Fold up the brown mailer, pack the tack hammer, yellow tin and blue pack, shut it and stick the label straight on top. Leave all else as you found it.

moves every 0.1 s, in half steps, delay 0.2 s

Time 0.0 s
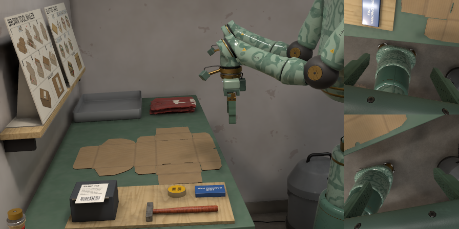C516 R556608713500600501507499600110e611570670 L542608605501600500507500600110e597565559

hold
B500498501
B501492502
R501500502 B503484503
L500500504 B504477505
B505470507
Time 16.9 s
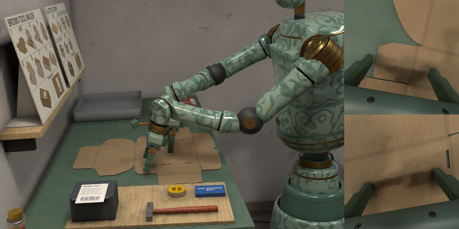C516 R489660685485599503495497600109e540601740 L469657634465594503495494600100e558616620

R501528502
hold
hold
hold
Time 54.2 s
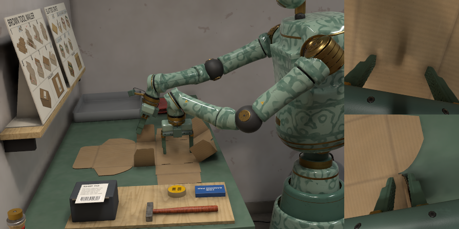C516 R457650706459591498496500600024e539596747 L498660669500599517600500504089e557614619

hold
R498502501500500500496
hold
R496502500500500500496
hold
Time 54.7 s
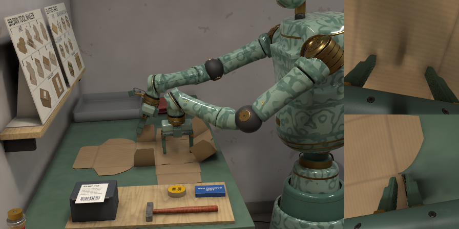C516 R457651706459591498496500600016e539597747 L498660669500599517600500504089e557614619

R497502499499500498497
hold
R497502499500500500497
hold
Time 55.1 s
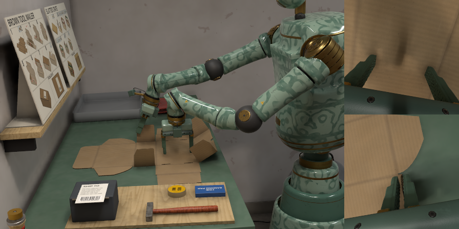C516 R457651706459591498496500600009e539596747 L498660669500599517600500504089e557614619

R498502501502500499497
hold
R499502503
R511490503501500497506
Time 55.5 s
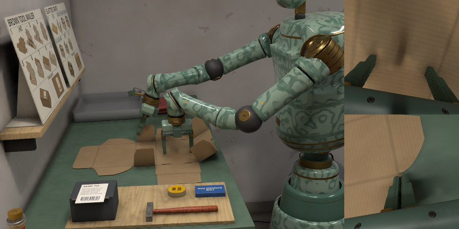C516 R457651705459591498496500600002e539596747 L498660669500598517600500504089e557614619

R526478500501500494500e499492524
R538470500501500490500
R542472500501498487500
R545476500501498487500
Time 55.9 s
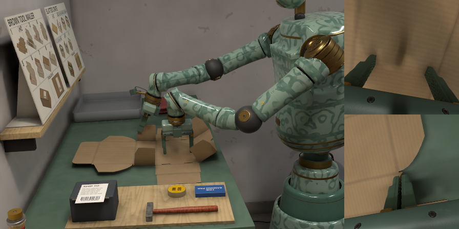C516 R461648706460592499497500600003e539596752 L498660669500598517600499504089e557615619

R549482500500498488500
R552490500500498488500
R552498500501496487500
R552506500504496488500
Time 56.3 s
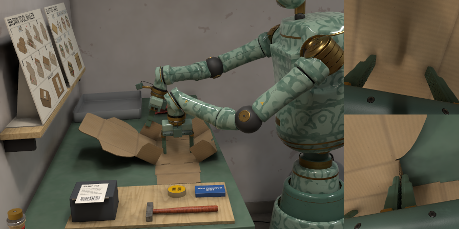C516 R470643706465594499497500600003e540596758 L498660669500598517600499503089e557615619

R552512500506498487500
R550520502506498487500 L499526498
R548528501506498487500
R546536502506498487500
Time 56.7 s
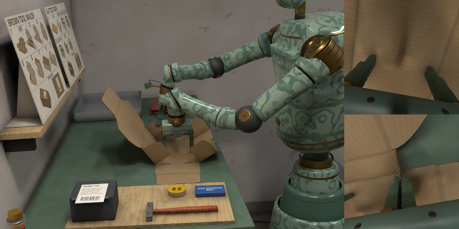C516 R481644706470595502497498600003e542597762 L498660670500598517600499503089e557615619

R539538502505498490506
R524532501
hold
hold
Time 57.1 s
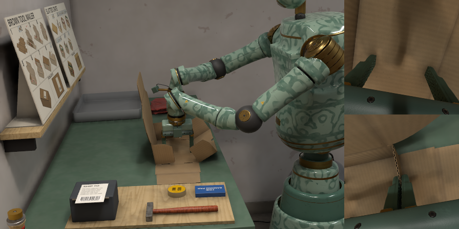C516 R489648707474596503497496600003e544600764 L498660670500598518600500503089e557615619

hold
hold
hold
L499488498
L502450496498498501503
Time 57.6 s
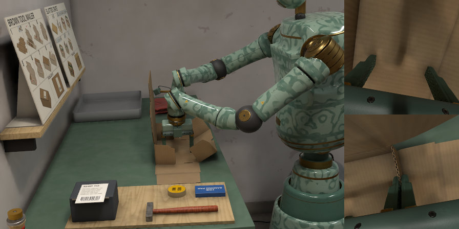C516 R490649707474597503497496600003e544600764 L498660670500598518600500503089e557615619

L507418489497498502500
L515414474492500503504
L520422457488500500500
L523430446485498498503e478456438
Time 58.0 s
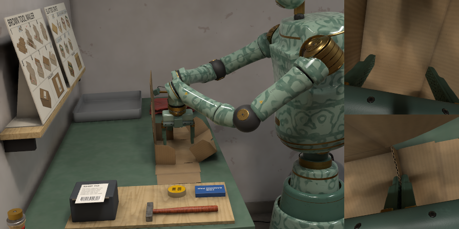C516 R489649707475597503496496600003e544600764 L500646667499599514600501504096e555612615

L527438441483498499500e474436420
L527450438485500498500e479428417
L526472436489500497500
L524492440493498497500
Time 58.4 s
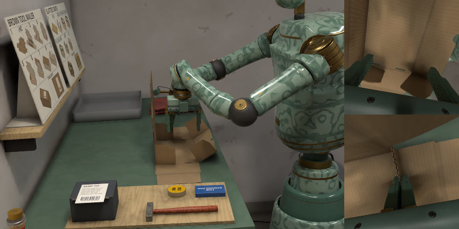C516 R489649707475597503496496600003e544600764 L505633654498600503600501505099e550600599

L520508445
L516514450497500499500
L510510470
L503504489
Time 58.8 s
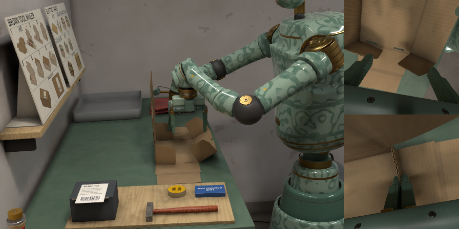C516 R489649707475597503496496600003e544600764 L509633642499600500600501506099e554599588

hold
hold
L503512501502502499500
L504522500
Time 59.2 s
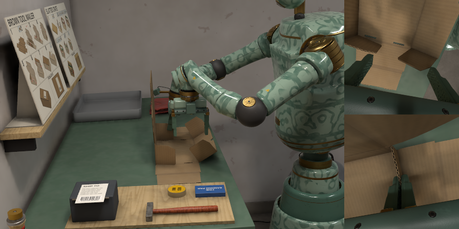C516 R489649707475597503496496600003e544600764 L510634641499600499600501505099e554599587

L506526499500502500500
L506524499500502500500
L504514500
L500504500
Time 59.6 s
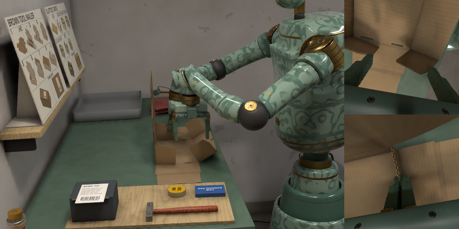C516 R489649707475597503496496600003e544600764 L511639641500600500600500504099e556603587

hold
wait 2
L500504500
L500508500
L500512500
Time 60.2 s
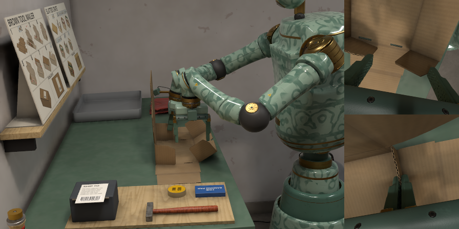C516 R489649707475597503496496600003e544600764 L511640641500600500600500504099e557603587

L500512500
L500510500500500500500
L494508499
L485504498
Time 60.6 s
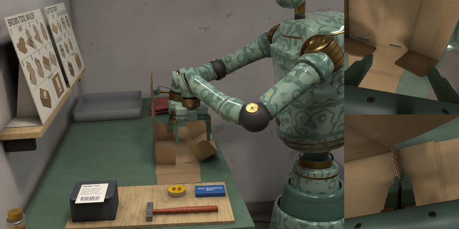C516 R489649707475597503496496600003e544600764 L511640641502600500600498503099e557603587

L473502498
L468504498
L468508498
L468510498
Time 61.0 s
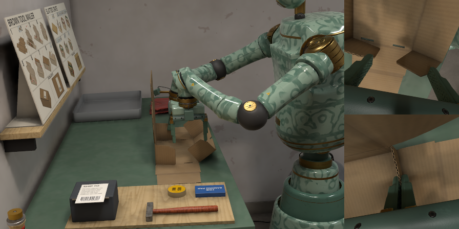C516 R489650707475597503496496600003e544600764 L507639640502600500600498503099e555602590

L468512498500500504479
L468514498
L469518500499500506460
L474518500
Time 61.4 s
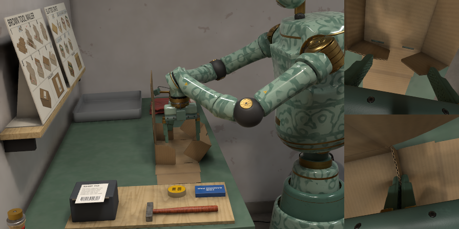C516 R489650707475597503496496600003e544600764 L501639640503600500600497503078e552601594

L478516499
L487512499
hold
hold
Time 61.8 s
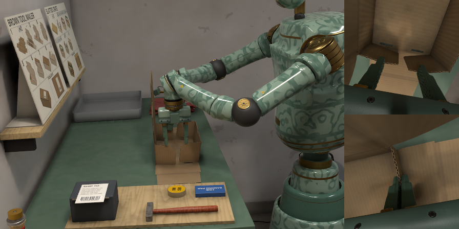C516 R489649707475597503496496600003e544600764 L496641640501600500600499503059e552602597

hold
L500510500
L500516500
L500520500
L503522501
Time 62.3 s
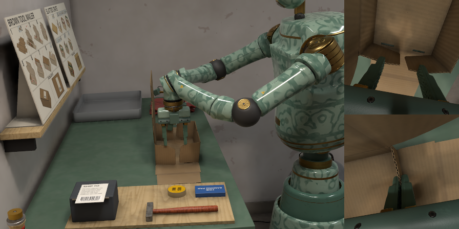C516 R489649707475597503496496600003e544600764 L496642640501600500600499503059e552602597

L503522505
L504524510
L503526517
L502526522
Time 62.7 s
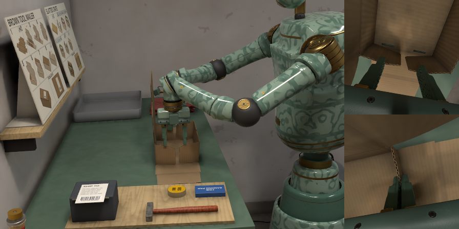C516 R489650707475597503496496600003e544600764 L495642640500600500600500503058e552602598

L503526524
L505528523
L506528517
L508526509
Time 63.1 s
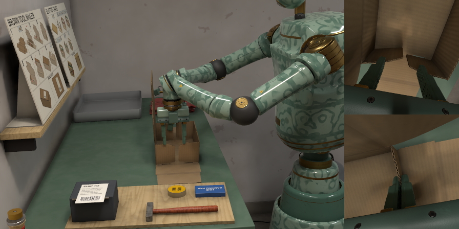C516 R490650707475597503496496600003e544600764 L495642645500600499600500503058e550602601

hold
hold
R500500500500500500500
hold
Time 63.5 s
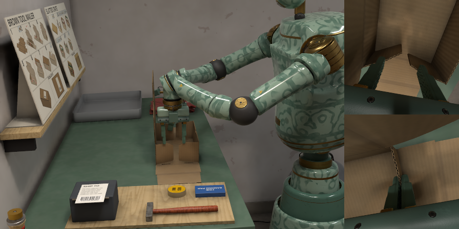C516 R490650707475597503496496600003e544600764 L495642646499600499600501503059e551602602

hold
R497500499503500501506 L509524504502500496500
R497500499503500501531
hold
L508526502
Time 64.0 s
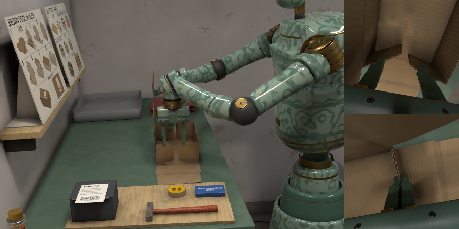C516 R490650707475597502496497600014e545600764 L495642646499600500600501503059e551602602

hold
R501498502
R500470504503500498500
R499434513502500496513
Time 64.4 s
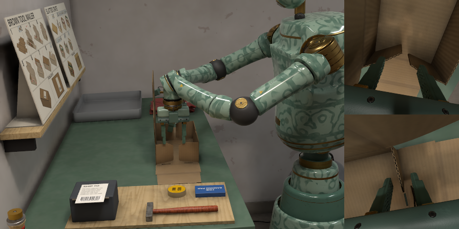C516 R490650707475597503496496600033e544600764 L495642646499600500600501503059e551602602

R501440539496500493500
R506472570491500489511
R506500588490500487500
R506516588490500487509 L508528502
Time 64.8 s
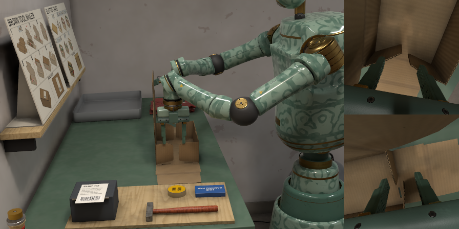C516 R491639715479598501496498600058e545594771 L495642646499600500600501504059e551602602

R506528581490500487500
R504532575491500489503
R502540560493500493500
R500550542495500496500
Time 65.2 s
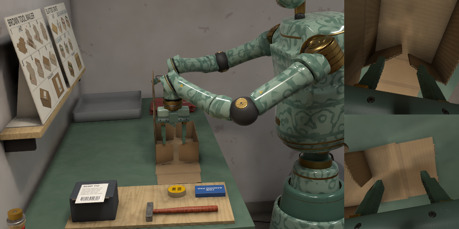C516 R492644733488599493496506600070e553595784 L495642646498600500600502504059e551602602

R499556529498500497500
R498556520
R498538508
R499514503
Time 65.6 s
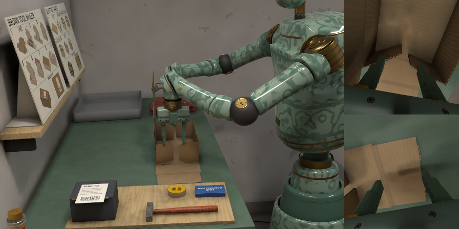C516 R492655741491599491496509600070e557599785 L495642646498600500600502504059e551602602

hold
hold
hold
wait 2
R499498498
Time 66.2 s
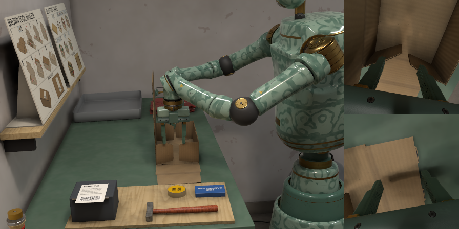C516 R492657741490599491496509600070e558600785 L495642646498600500600502504059e551602602

hold
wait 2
R498502501
R501506502
R503510501
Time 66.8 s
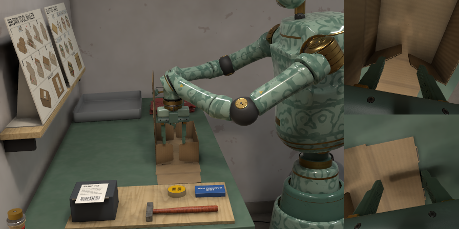C516 R492657741490599491496509600070e557600785 L495642646498600500600502504059e551602602

R503510501
R503510501
R503510501
R501508502
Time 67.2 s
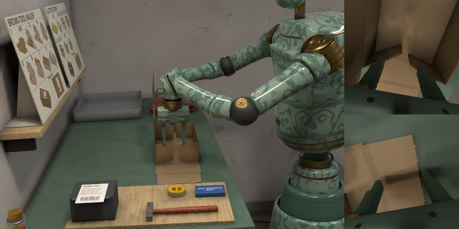C516 R493659741490599491496509600070e558601786 L495642646498600500600502504059e551602602

R500508500
hold
R499500498
hold
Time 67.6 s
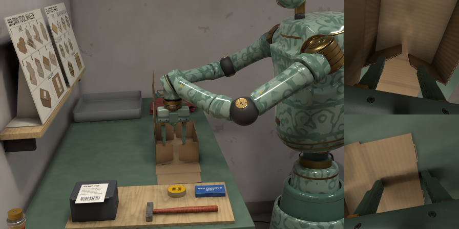C516 R494660742490599491496509600070e559601786 L495642646498600500600502504059e551602602

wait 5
R498502497
R499502494
R499500491
R499500491
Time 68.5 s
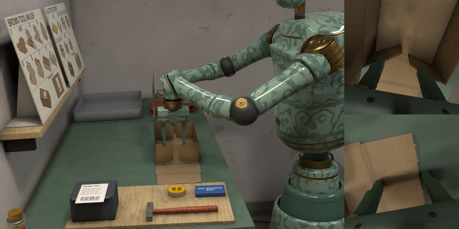C516 R494660741490599491496509600070e558601785 L495642646498600500600502504059e551602602

R499500491501502502500
R498500489
R500500488
hold
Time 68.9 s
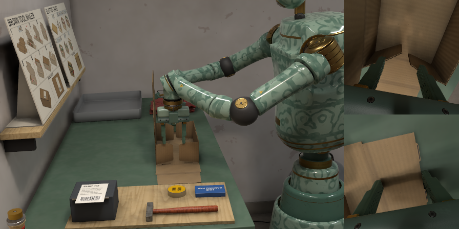C516 R494660740489599493497507600071e558601785 L495642646498600500600502504059e551602602

hold
R500500488
R499498487
R499486487
R499472484
R499464479493498500500 L510528501
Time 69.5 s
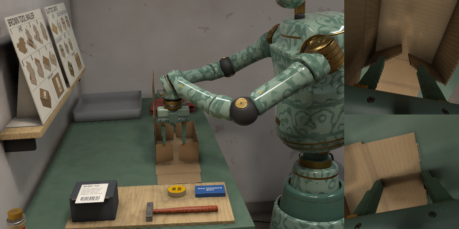C516 R494660740489599493497506600071e558601785 L495642646498600500600502504059e551602602

R500462477487498499500
R500460474483500499500
R500462469478500499500
R500464467474500500500
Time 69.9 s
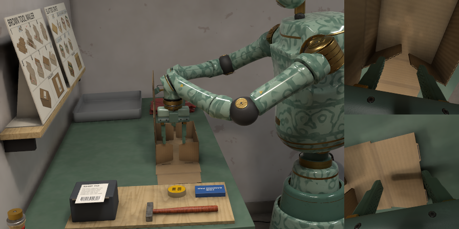C516 R494652739490599489497510599071e557598787 L495642646498600500600502504059e551602601

R499468465474500500500
R499482472481500500500
hold
hold
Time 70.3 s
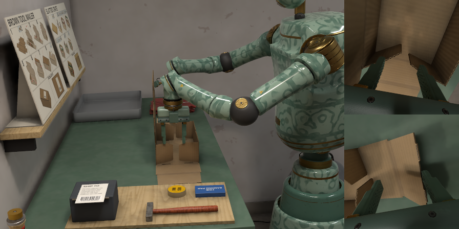C516 R494644734490596476497524597070e558596788 L495642646498600500600502504059e551602602

hold
R499512510480498498500
R497520530466498498500
R497532540462500500500
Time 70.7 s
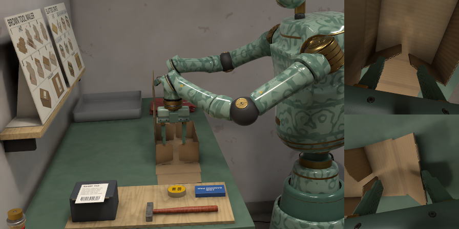C516 R494643734490596473497527596070e559597790 L495642646498600500600502504059e551602602

R497536537465500501500
R498538523471500499500
R499536506478500499497
R500520486490500499497
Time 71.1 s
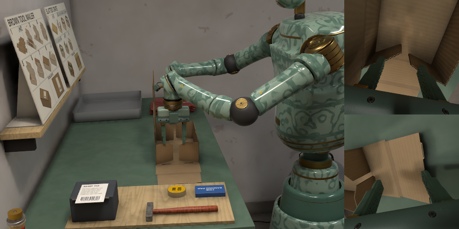C516 R493649741491587451497548587070e566600793 L495642646498600500600502504059e551603601

R500498474497502499494
R501478471504500500500
R502468473509500499494
R508470483514500500500
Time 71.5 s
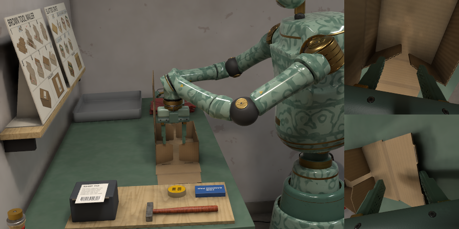C516 R494653739491582443498557582062e566603792 L495642646498600500600502504059e551603601

R516480495517500501494
R512490500512500500500
R504498500504500500494
hold
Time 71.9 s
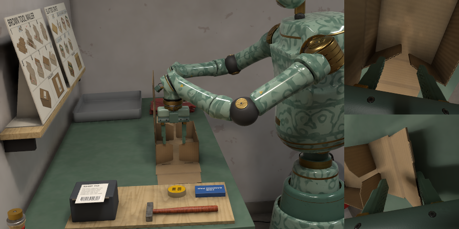C516 R496647736490587452497548588051e566599793 L495642646498600500600502504059e551603601

R497500499500500500494
hold
R499500498500500500494
hold
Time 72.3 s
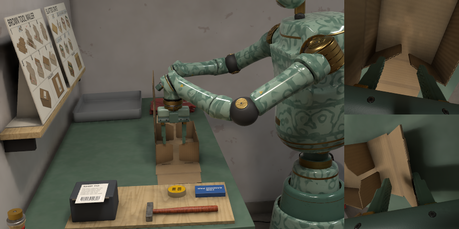C516 R496647737491588453497547588039e566599794 L495642646498600500600502504059e551603601

R499500498500500500494
hold
R499502498500500500494
hold
